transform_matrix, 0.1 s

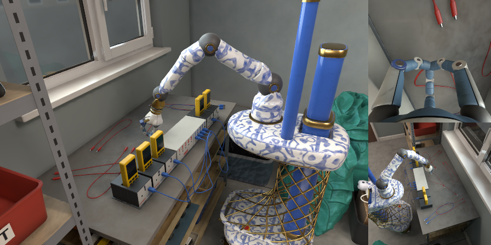R 594 241 813, 29 11 -95, 76 -62 16, 0, tips 0 -5 133, 3 4 133, -8 5 133. Base. Camera -124 1176 1501, 42 -78 -47, -89 -46 -4
matrix: 0.575 0.764 0.292 0.594 0.773 -0.625 0.112 0.241 0.268 0.162 -0.950 0.813; gripper: 0.000; thumb: 0.000 -0.005 0.133; index: 0.003 0.004 0.133; middle: -0.008 0.005 0.133
base: 0.000 0.000 0.000

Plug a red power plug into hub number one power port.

matrix: 0.573 0.769 0.283 0.585 0.776 -0.620 0.114 0.252 0.263 0.154 -0.952 0.804; thumb: 0.000 0.005 0.126; index: -0.008 -0.005 0.122; middle: 0.004 -0.003 0.122
